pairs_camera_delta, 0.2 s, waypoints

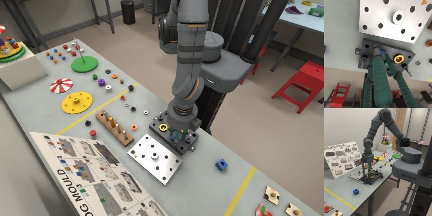R 63 125 683, -3 63 78, -96 20 -20, 46. Base. Camera 657, 3 -63 -78

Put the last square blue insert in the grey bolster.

position x=+1 y=-18 z=-23 rotation rx=-0.1 ry=+0.0 rz=+0.0
